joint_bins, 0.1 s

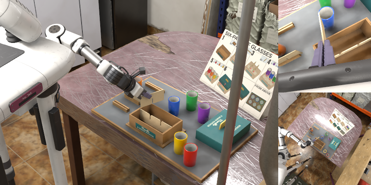R joints -33 107 85 142 122 73 -89, 606 -272 160, 61 -37 -70, -52 -86 0, 2. Torso joints 563. Base. Camera -666 -967 1175, 71 41 -57, 50 -87 -1

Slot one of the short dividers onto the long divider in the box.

141 131 130 128 125 144 108 0 128 128 128 128
